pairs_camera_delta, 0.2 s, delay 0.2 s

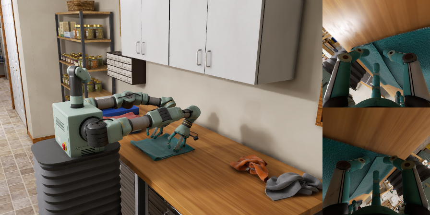R 75 242 1785, -47 88 -7, -69 -42 -59, 38, tips 0 -27 147, 23 14 146, -24 14 146. L -61 183 1984, -47 88 -8, 69 42 59, 38, tips 0 27 146, 24 -13 147, -24 -14 147. Base. Camera 765, 1 -96 -28

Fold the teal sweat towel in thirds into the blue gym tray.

R: position x=+5 y=-11 z=-1 rotation rx=+3.1 ry=+1.2 rz=-4.6 grip=-1 thumb thumb_x=+0 thumb_y=+0 thumb_z=+0 index index_x=+0 index_y=+0 index_z=+0 middle middle_x=+0 middle_y=+0 middle_z=+0 | L: position x=+4 y=-11 z=+1 rotation rx=+3.4 ry=+1.3 rz=-4.3 grip=-1 thumb thumb_x=+0 thumb_y=+0 thumb_z=+0 index index_x=+0 index_y=+0 index_z=+0 middle middle_x=+0 middle_y=+0 middle_z=+0 | base forward=+0 left=+0 turn_left=+0.0
